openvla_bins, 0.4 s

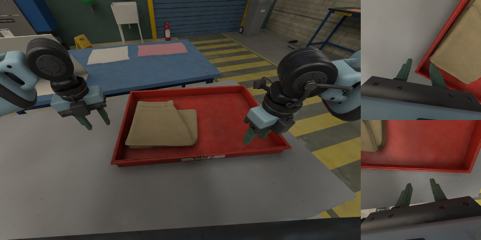R 224 53 391, 0 67 74, 93 -27 24, 46. L -273 11 429, 0 66 75, 92 -29 26, 45. Base. Head -3 48. Camera 486, 0 -67 -74

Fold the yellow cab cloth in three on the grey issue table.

128 128 128 128 128 128 107 128 128 128 128 128 128 105 123 139 127 128 128
